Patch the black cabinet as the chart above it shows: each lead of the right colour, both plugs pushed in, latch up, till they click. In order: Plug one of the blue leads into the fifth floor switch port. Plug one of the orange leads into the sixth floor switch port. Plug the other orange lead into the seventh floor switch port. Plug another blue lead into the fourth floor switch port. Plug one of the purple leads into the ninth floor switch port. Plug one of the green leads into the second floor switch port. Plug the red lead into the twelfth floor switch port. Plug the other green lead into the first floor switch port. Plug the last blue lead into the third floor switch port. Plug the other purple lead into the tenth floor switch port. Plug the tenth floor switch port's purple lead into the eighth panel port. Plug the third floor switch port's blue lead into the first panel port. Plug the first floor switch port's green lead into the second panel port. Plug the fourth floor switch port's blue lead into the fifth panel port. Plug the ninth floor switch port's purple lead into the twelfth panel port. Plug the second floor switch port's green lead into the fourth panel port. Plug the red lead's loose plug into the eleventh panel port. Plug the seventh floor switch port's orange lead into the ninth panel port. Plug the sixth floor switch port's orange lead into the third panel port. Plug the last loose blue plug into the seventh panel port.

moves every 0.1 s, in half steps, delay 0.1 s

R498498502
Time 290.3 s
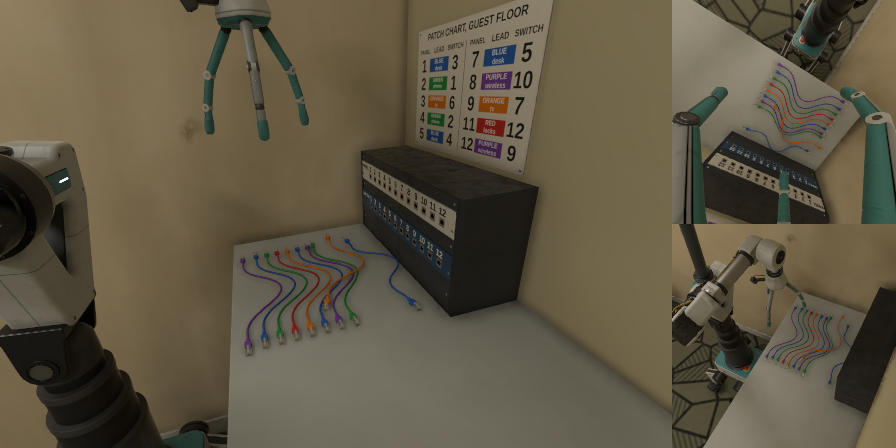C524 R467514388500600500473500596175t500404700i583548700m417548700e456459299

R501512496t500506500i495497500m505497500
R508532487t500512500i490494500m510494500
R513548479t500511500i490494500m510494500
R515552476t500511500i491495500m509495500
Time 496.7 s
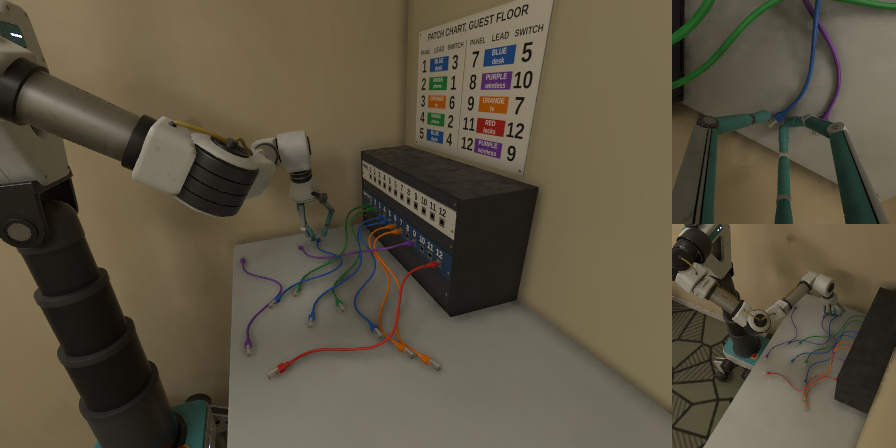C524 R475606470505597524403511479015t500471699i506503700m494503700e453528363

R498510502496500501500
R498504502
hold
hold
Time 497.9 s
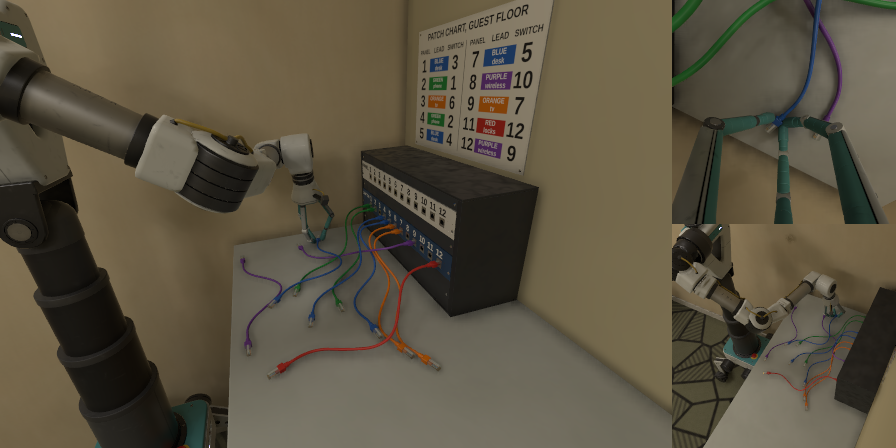C524 R475608470503598521402507479008t500478699i504502699m495501700e453527367

R506500503495500524500t500509497i486493494m515493493
R504500503495500526500
R502498502t500509498i486493494m516493493
R500498502499500510500t500511497i484492493m518492492
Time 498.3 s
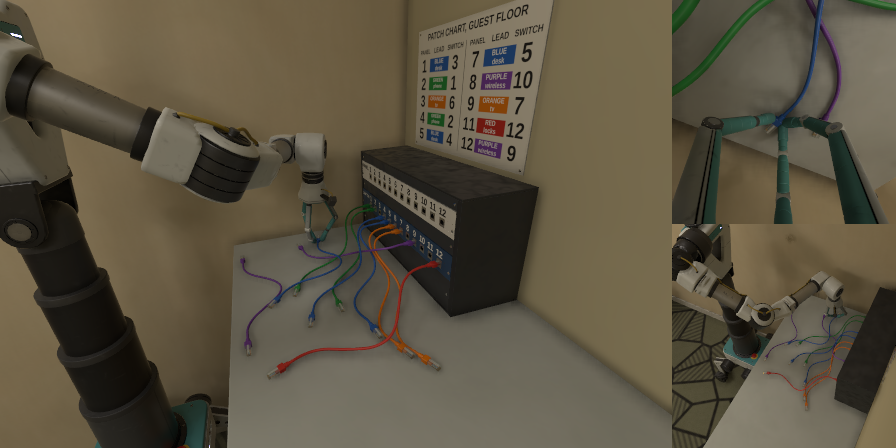C524 R476608471490598518402494479007t500479698i504501699m496501700e453524372

Rt500512497i482491492m519491491
Rt500513496i481490491m520490490
Rt500508498i487493494m515493494
hold
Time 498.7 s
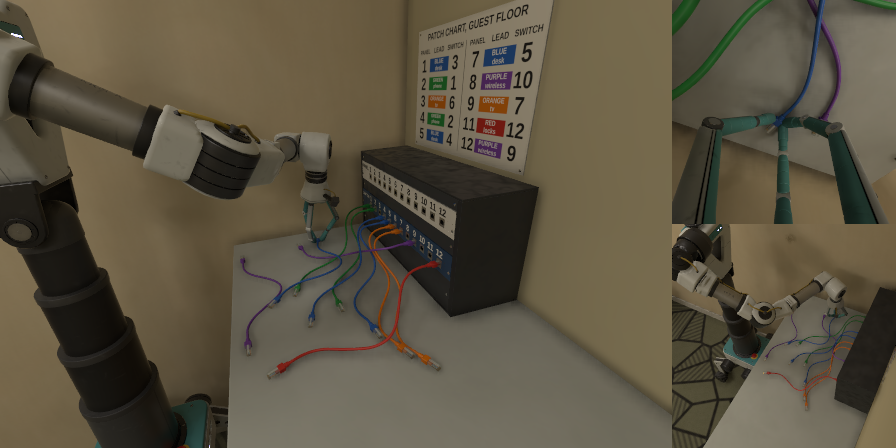C524 R476608471488598518403492479007t500479698i504501699m496501699e453524372

hold
hold
R498494502
R498486500
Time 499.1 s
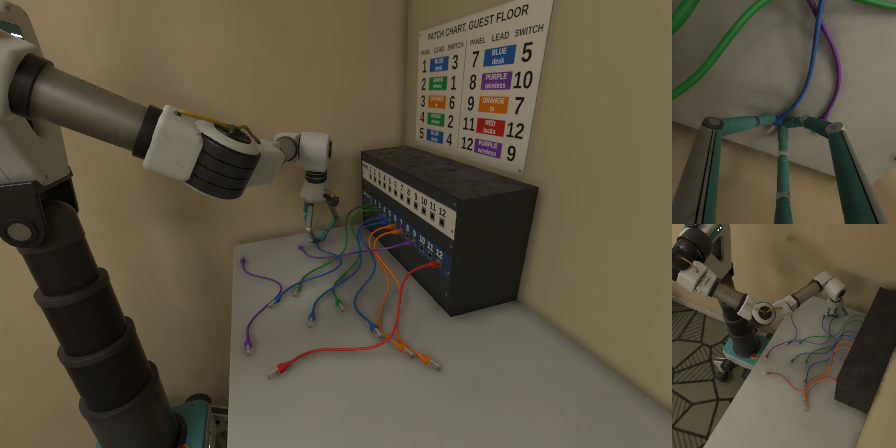C524 R476608471488598518403492479007t500479698i504501699m496501700e453524372

R498464500
R500444498504504501500
R503432496514512504500
R505430493522522505500
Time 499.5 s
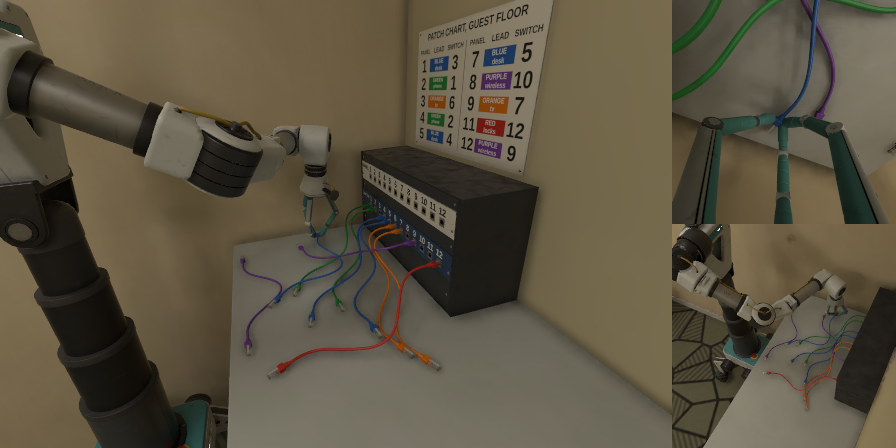C524 R476601471488597521402492481007t500479698i504501699m496501700e455523368

R508432487529530506500
R508432487533534506500
R512436485534536504500
R514438488530536502500
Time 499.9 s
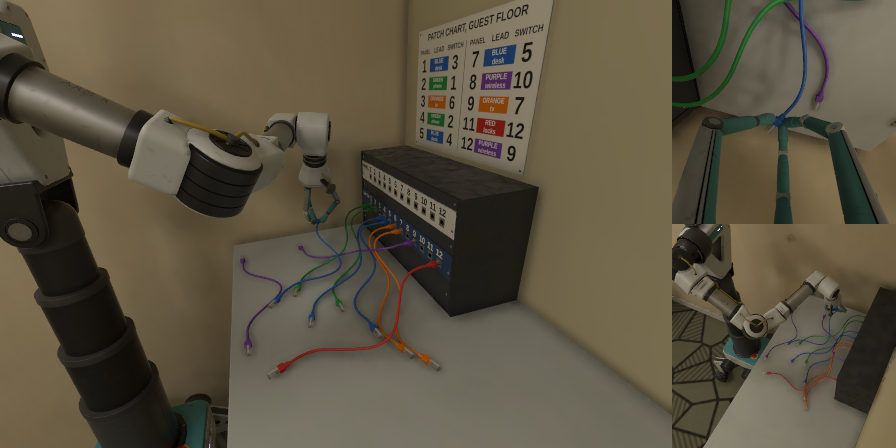C524 R478589469491591540400491498007t500479698i504501699m496501700e456527353

R520444488526540499500
R524448489522542499500
R532454490518544498500
R536460491512546498500
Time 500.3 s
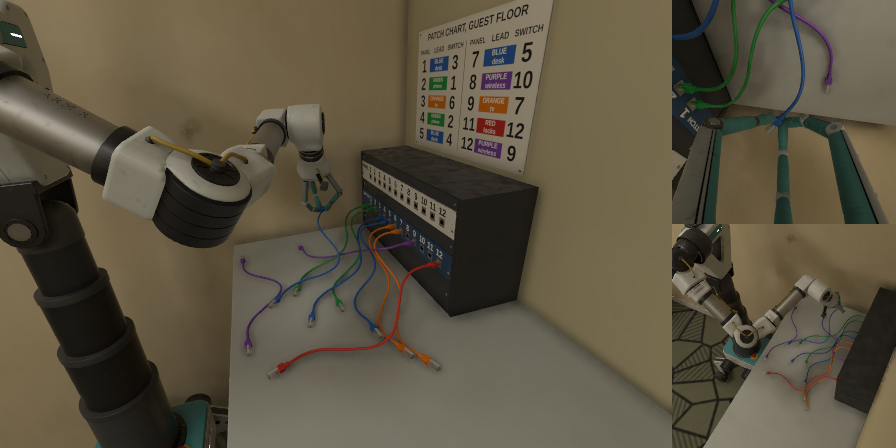C524 R483580468502585553403490521007t500479698i504501699m496501700e454531343

R541464491509548495500
R541468491507548495500
R548474490507548495500
R552480491505548495500
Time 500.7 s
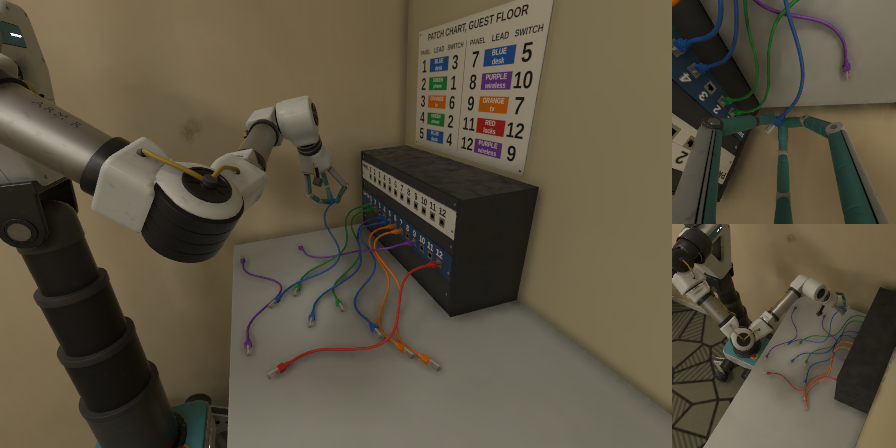C524 R491575467517582554411490544007t500479698i504501699m496501700e453534342

R558492487504548497500
R562500488503548496500
R566516488503546494500
R566530490501542494500
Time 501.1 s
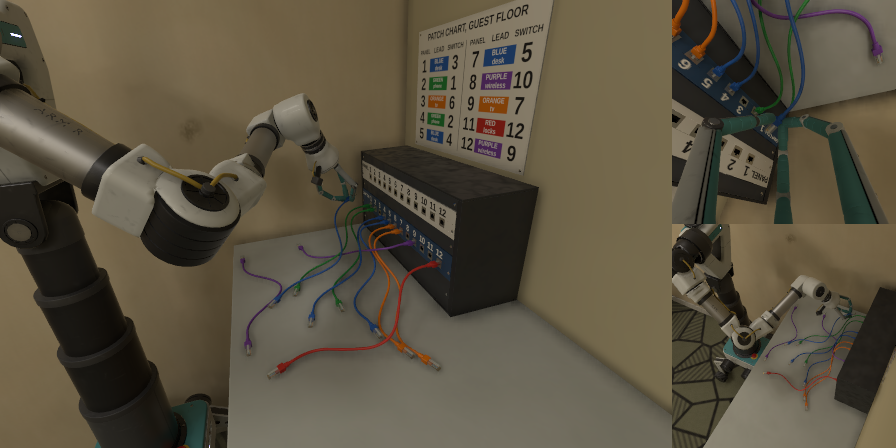C524 R504574464535580548428490569007t500479698i504501699m496501700e450537345

R557548493501530492500
R544554500501520492500
R530558502501510492500
R520550505501504492500
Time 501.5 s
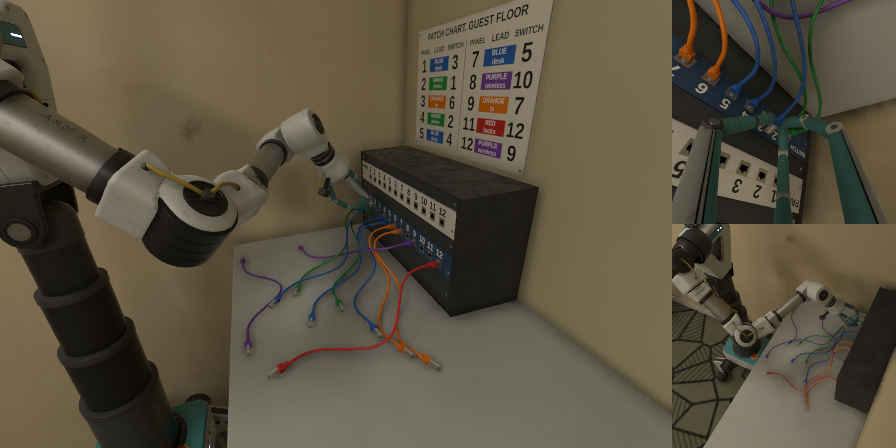C524 R514583463545579543439492579007t500479698i504501699m496501700e447540349

R510534503
hold
hold
hold
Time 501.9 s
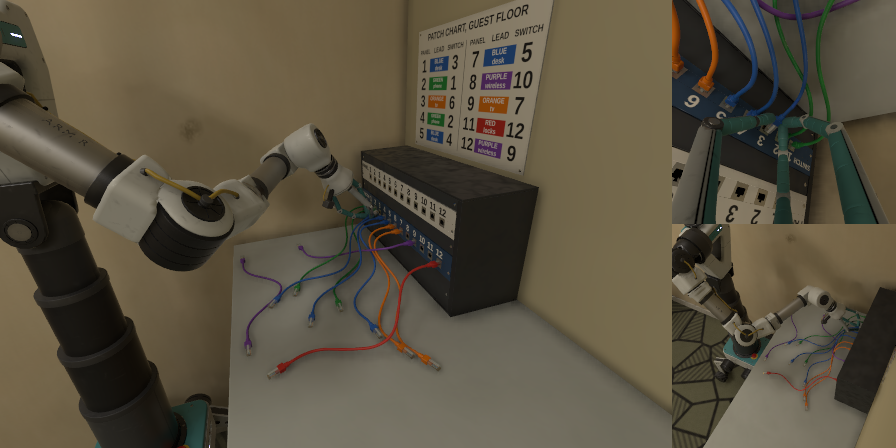C524 R515587463547577543439494579007t500479698i504501699m496501700e445541349

hold
R501498506492498503500
R505498511483496506500
R509496511483496506500
R509500505
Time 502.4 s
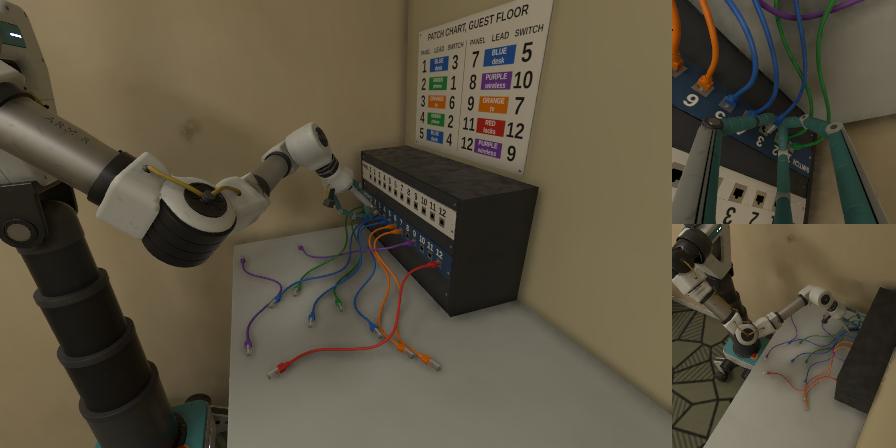C524 R516587464545580539438497578007t500479698i504501699m496501700e448538353

R506504497
R503506492
hold
R500502498
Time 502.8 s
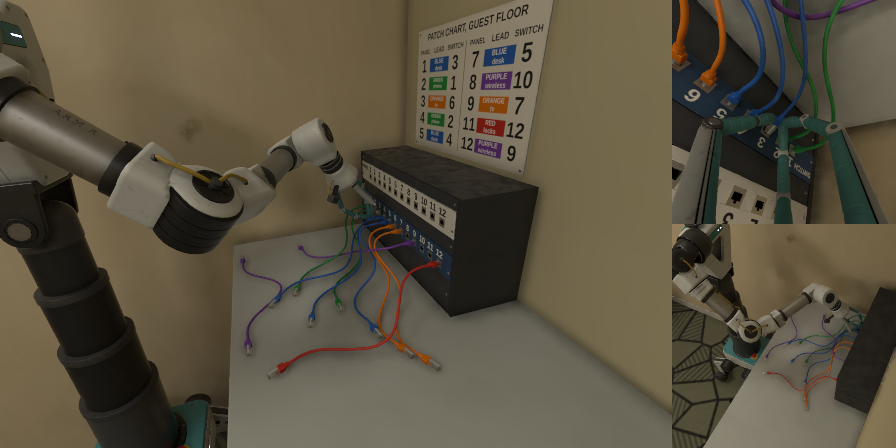C524 R517588463544582537437498578007t500479698i504501699m496501700e448537354

Rt500509498i485493494m515492493
Rt500508498i486493494m514493493
Rt500510497i484492493m516492492
Rt500511497i482491492m518491491
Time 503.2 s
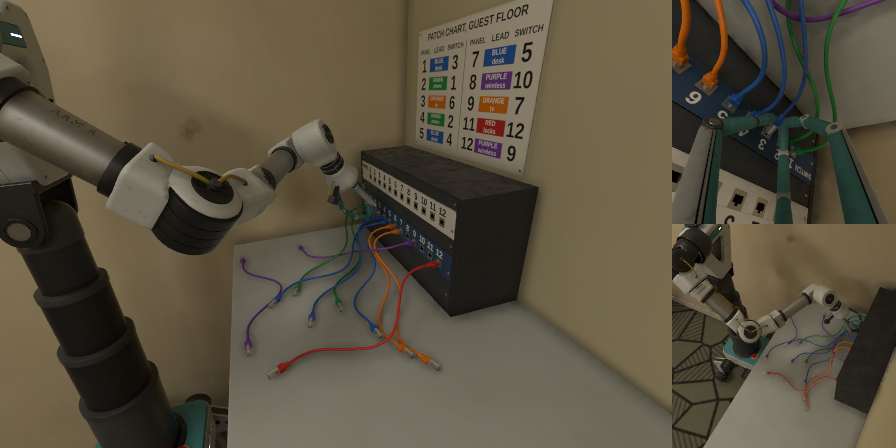C524 R517588463544582537437498578007t500480698i505502699m496501700e448537353

Rt500512497i481490491m520490491
R502496502495504509500
R503494506491510519500
R505490509488514527500
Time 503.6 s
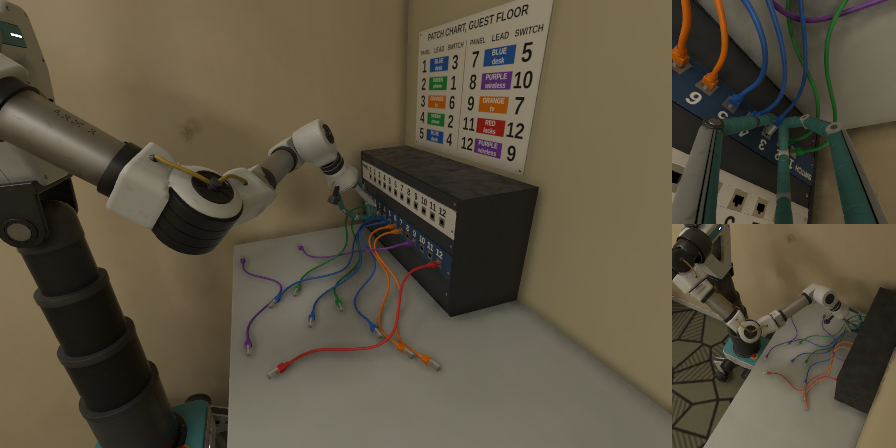C524 R517588463542583535438498579006t500480698i504502699m497501700e449536356

R505488511488514527500t500510497i482490492m518490491
R503488510493516523500t500509498i484492493m516491493
R500488512496520518500t500510497i482491492m517490492
R502486512500524512500t500512497i480490491m519490491
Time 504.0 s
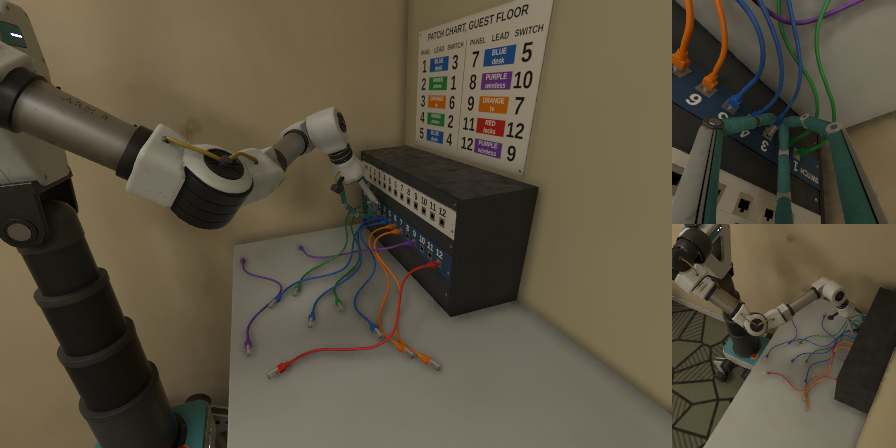C524 R518588464532591527446494584007t500480699i505501700m497501699e451530365

R502484512503524506500
R502486512502518502500
R504488513498512498500
R505492511497508496500t500512496
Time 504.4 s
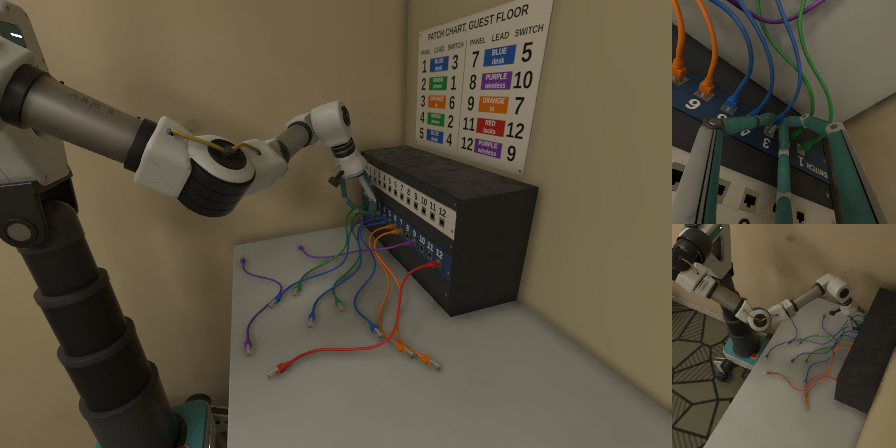C524 R518586465531592523458491590006t500480699i505501700m498501699e450529369

R505492511499506494500
R507492507501506494500
R507492507503506492500
hold
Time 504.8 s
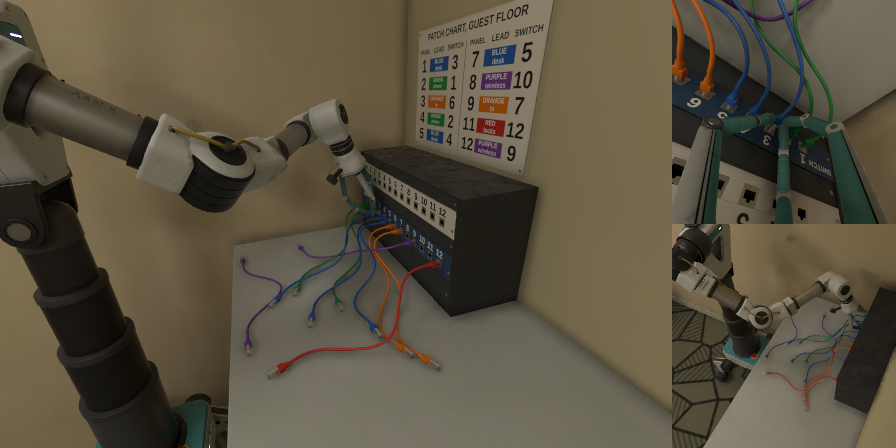C524 R519586465534592521462493592006t500479698i505501700m498501699e450529371

hold
hold
R503496504500500498500
hold
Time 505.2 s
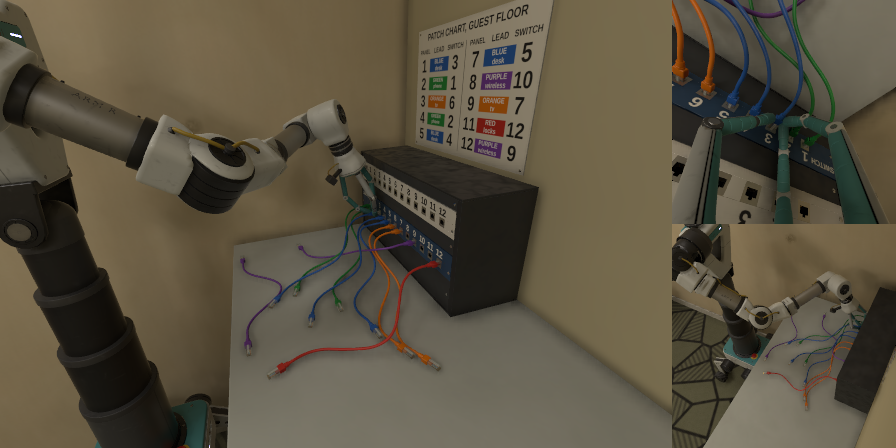C524 R519585466535591521463493593006t500479698i505501700m498501699e450529371

R501494504
hold
Rt500494500i500502500m497503500
hold
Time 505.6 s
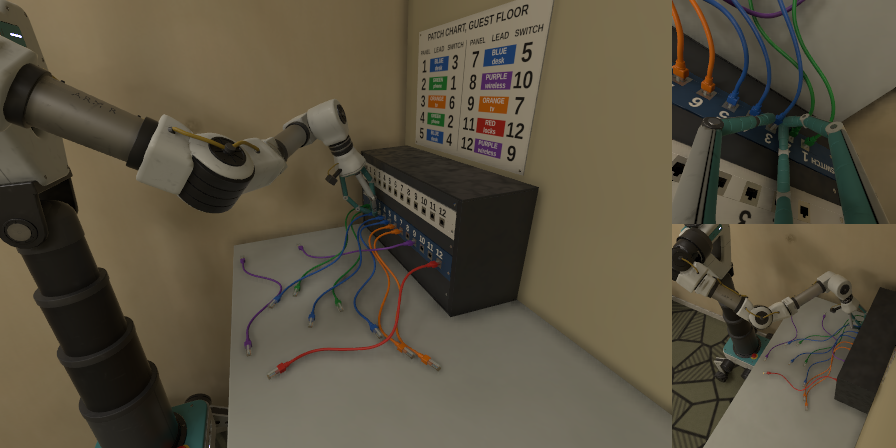C524 R519585466535591520463493593006t500479698i505501700m498501699e450529371

R501496504t500494500
Rm499501500
Rt500501500m498501500
Rm497502500
